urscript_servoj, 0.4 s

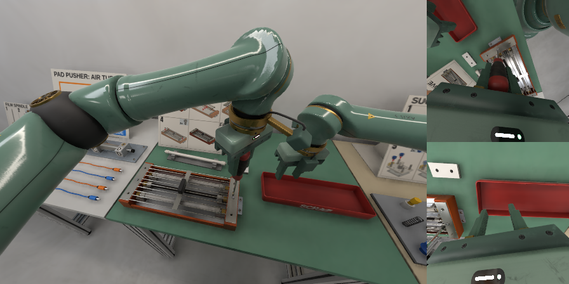R joints 101 66 -92 129 -125 108 31, 393 -272 101, 0 0 -100, -5 -100 0, 45. L joints 104 -6 -76 93 143 -130 -4, 369 -98 206, 0 0 -100, -49 87 0, 29. Torso joints 283. Base. Head -8 43. Camera 171 -11 474, 73 -10 -68, -13 -99 0
servoj([1.7593, 1.1493, -1.6014, 2.2452, -2.1767, 1.8864, 0.5422]) # right
rq_move(150) # right
servoj([1.8202, -0.1001, -1.3193, 1.6187, 2.4888, -2.2748, -0.0695]) # left
rq_move(188) # left
set_torso([0.283])
set_base([0.000, 0.000, 0.0000])
set_head([-0.1320, 0.7458])

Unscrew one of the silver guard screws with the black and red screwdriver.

servoj([1.7602, 1.1495, -1.6011, 2.2455, -2.1762, 1.8872, 0.5419]) # right
servoj([1.7628, -0.1180, -1.2643, 1.6187, 2.5135, -2.3903, -0.9443]) # left
rq_move(255) # left
set_base([0.000, 0.000, -0.0002])
set_head([-0.1295, 0.7465])
